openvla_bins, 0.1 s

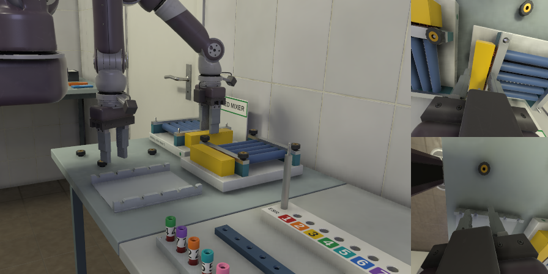R -222 43 921, -2 97 26, 63 -19 75, 39. L 11 -28 1114, -2 97 25, -52 -22 82, 43. Base. Camera 339, 3 -97 -25

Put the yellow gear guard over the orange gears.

128 128 128 128 128 128 106 128 127 128 128 128 128 49 128 128 128
